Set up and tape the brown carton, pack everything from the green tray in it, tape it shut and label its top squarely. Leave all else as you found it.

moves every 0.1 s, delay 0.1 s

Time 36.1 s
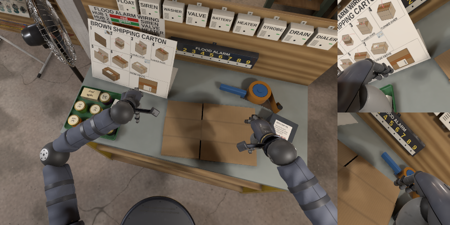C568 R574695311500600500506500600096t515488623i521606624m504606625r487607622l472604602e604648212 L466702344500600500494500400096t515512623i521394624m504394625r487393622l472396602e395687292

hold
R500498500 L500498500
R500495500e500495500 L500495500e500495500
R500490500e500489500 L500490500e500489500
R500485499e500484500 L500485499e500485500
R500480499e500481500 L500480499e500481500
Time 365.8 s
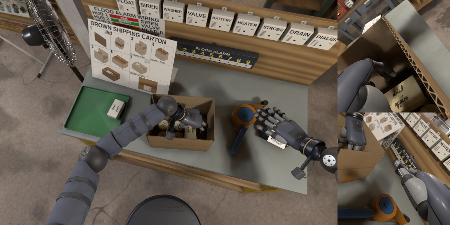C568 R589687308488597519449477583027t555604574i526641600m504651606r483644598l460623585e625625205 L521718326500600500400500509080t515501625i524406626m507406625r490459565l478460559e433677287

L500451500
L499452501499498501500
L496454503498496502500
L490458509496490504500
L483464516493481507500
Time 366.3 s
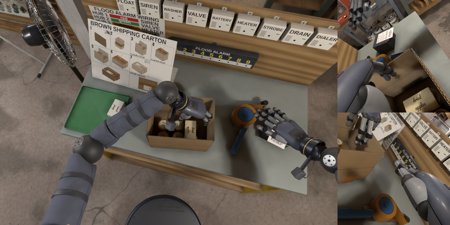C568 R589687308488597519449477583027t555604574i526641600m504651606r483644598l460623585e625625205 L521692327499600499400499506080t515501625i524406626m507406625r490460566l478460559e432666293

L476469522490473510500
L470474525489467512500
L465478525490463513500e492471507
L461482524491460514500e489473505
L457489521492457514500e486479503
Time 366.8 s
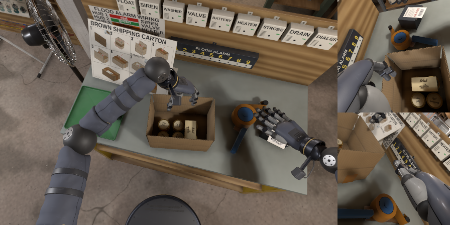C568 R589687308488597519449477583027t555604574i526641600m504651606r483644598l460623585e625625205 L506676337486596477413478457080t515501625i524406626m507406625r490460566l478460559e430651297

L453497518494456514500
L450506515498455513500e474490499
L448516513501454513500e471493498
L446526512504454513500e471503495
L445534512507455512500e473512493
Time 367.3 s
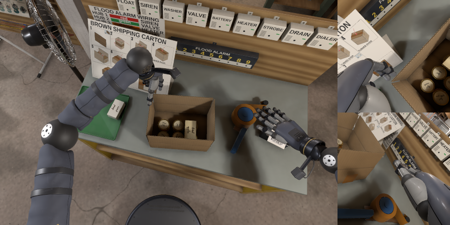C568 R589687308488597519449477583027t555604574i526641600m504651606r483644598l460623585e625625205 L481676346492591459481458411080t515501625i524406626m507406625r490460566l478460559e418644297

L446540511509456510500e474518491
L447545511511456509500e477520490
L448547511514458509500
L450546511515461508500
L453545510516464507500
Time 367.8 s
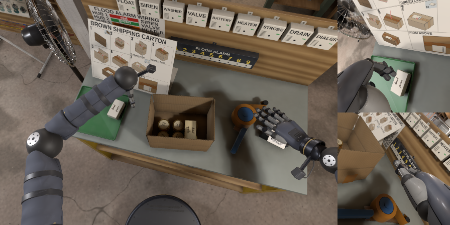C568 R589687308488597519449477583027t555604574i526641600m504651606r483644598l460623585e625625205 L451698353503597475561479424080t515501625i524406626m507406625r490460566l478460559e405653292

L455543508516466507500
L466532506513474505500
L485515503506488503500
hold
hold
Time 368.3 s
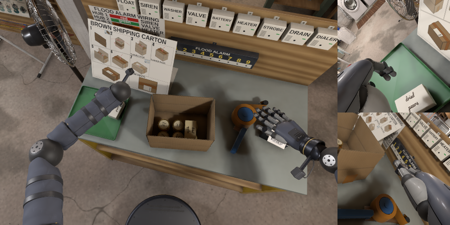C568 R589687308488597519449478583027t555604574i526641600m504651606r483644598l460623585e625625205 L432717358500600500593500462080t515501625i524406626m507406625r490460566l478460559e402663288

hold
hold
L499514500t500497500i500503500m499504500
L499527500t500496500m499505500
L500532500i500504500m500505500e505510497
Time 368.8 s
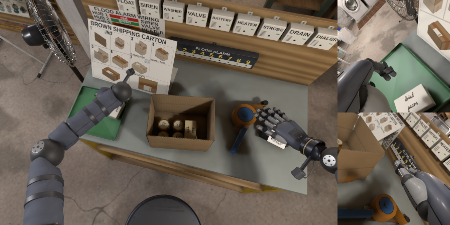C568 R589687308488597519449477583027t555604574i526641600m504651606r483644598l460623585e625625205 L432719358500600500592500462079t515501625i524406626m507407625r490460566l478460559e402664288

L501529500t500497500i500504500m500505500
L500525499t500497500m500505500
L500521499t500497500i500504500m500505500
L500515500t499497500i500504500m500505500
L500510500t499497500i500504500m500505500
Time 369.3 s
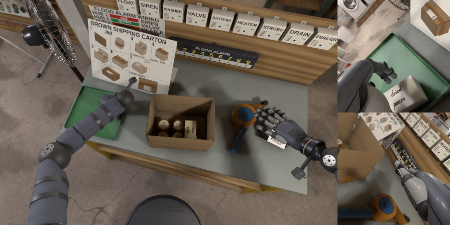C568 R589687308488597519449477583027t555604574i526641600m504651606r483644598l460623585e625625205 L432734358500600499592500462066t516495625i524412626m506415625r490460566l478460559e406670287

L500505500t500497500i500504500m500505500
Lt500497500i500504500m500505500
Lt500497500i500504500m500505500
Lt500497500i500505500m500505500
Lt500496500i500505500m500505500
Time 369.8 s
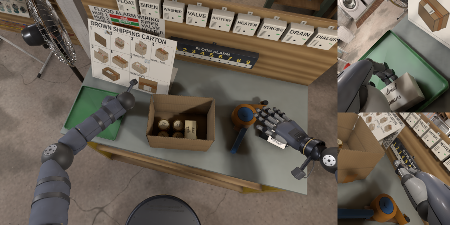C568 R589687308488597519449477583027t555604574i526641600m504651606r483644598l460623585e625625205 L432737358500600500592500462055t515491625i524419626m506423625r490460566l478460559e407671286

Lt500496500i500505500m500505500
Lt500496500i500506500m500502500
Lt500501500i500506500m500500499
Li500506500
Lt500495499i499502499m500503499
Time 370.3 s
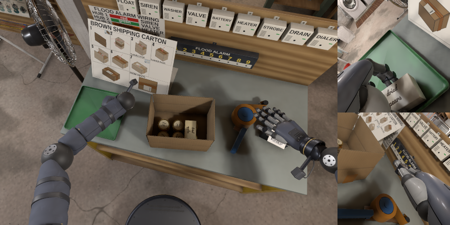C568 R589687308488597519449477583027t555604574i526641600m504651606r483644598l460623585e625625205 L432737358500600500592500462048t515489625i524426626m506426626r490460566l478460559e407671286

Lt501486499i499504499m500506499r500500498l501500498
L500499500t501479497i499506498m500509498r500500497
L500494500i499508498l501500497
L500487500t501481497i499510498m500510497r500500497
L501474502500503500500r500500497l501500498
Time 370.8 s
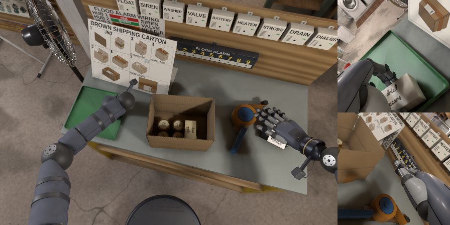C568 R589687308488597519449477583027t555604574i526641600m504651606r483644598l460623585e625625205 L432736358500600500592500462045t515487624i524427625m506427625r490460564l479460557e406671286

L503463505500507500500r500500497l500500498
L506457512500516500500r500500497l500500498e487477505
L510456517500525500500e487475505
L516455520500533499500r500499497l500499498e486475503
L523455520500538499500e489476503
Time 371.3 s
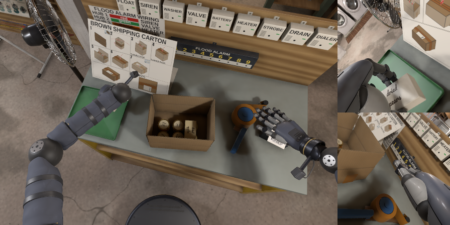C568 R589687308488597519449477583027t555604574i526641600m504651606r483644598l460623585e625625205 L434717363500600500581500441044t515487624i524427625m507428625r490460559l479460554e401661288

L529456517500541500500e492477503
L535457513500543500500r499499499l500499498
L541460507500544499500
L546464500500545499500
L550471491501545499500r500499499
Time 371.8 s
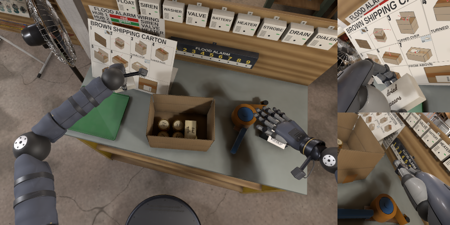C568 R589687308488597519449477583027t555604574i526641600m504651606r483644598l460623585e625625205 L452693371500600499516499401044t515487624i524427625m507428625r490459557l478459551e398650290

L552477484501545499500e508492505
L553483475500545499500e510495505
L552488467499545499500e512498505
L548494460499544499500
L543498456500544499500
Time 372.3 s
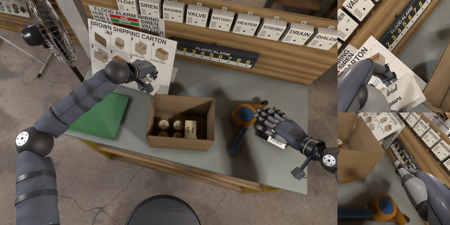C568 R589687308488597519449477583027t555604574i526641600m504651606r483644598l460623585e625625205 L479682360499600500436499423044t515487624i524427625m507428625r490458556l478459551e402646293

L537503452500542499500
L531506451499540499500
L524511454499536500500
L518517460499530500500
L511527472498520500500
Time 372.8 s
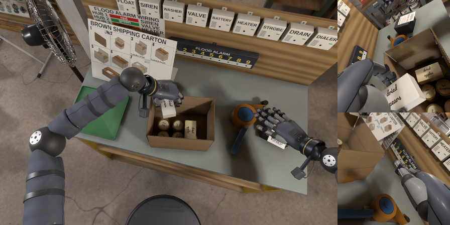C568 R589687308488597519449477583027t555604574i526641600m504651606r483644598l460623585e625625205 L498683336500600501401500488044t515487624i524427625m507428625r490458556l478459551e409651294

L505538485498511500500e503518496
L501545494
L500548498
L500549499
L500548499
